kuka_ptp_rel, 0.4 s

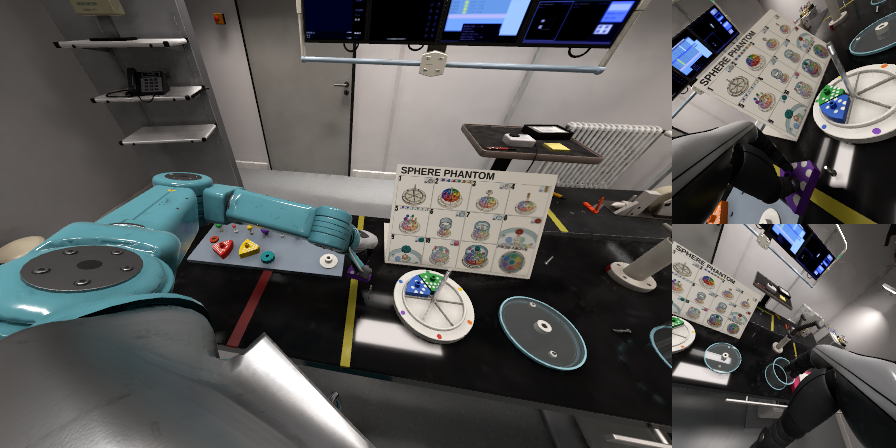R joints 25 116 11 124 110 -73 36, 341 -356 427, 0 0 -100, 100 0 0, 96, tips 15 -12 123, 21 106 124, 4 106 125. L joints 60 61 -78 130 33 -75 72, 415 232 97, 0 2 -100, -100 2 0, 2, tips 15 -34 125, 16 -57 126, 7 -45 63. Torso joints 452. Base. Head 39 42. Camera 93 53 565, 58 47 -67, 63 -77 0

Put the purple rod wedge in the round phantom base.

R: PTP_REL {A1 0.02, A2 0.09, A3 0.13, A4 -0.11, A5 0.17, A6 -0.09, A7 -0.07}
L: PTP_REL {A1 1.88, A2 -24.89, A3 0.46, A4 -9.94, A5 -1.68, A6 -31.83, A7 26.40}
L: GRIP(0.5)
SET_torso({t1 -0.9})
